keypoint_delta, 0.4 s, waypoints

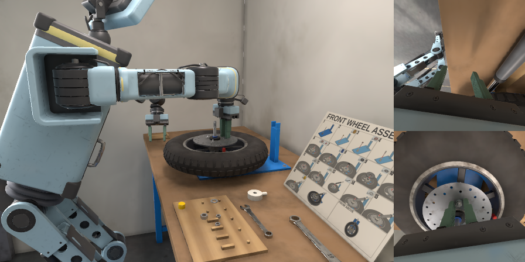R 111 300 1121, -1 100 -1, 56 0 -83, 20. L -200 379 1348, 2 91 -40, 100 1 7, 57. Base. Camera 449, 0 25 97, 100 2 0

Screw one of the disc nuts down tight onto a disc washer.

R499500501512500483489500516 L500500500 B500500500
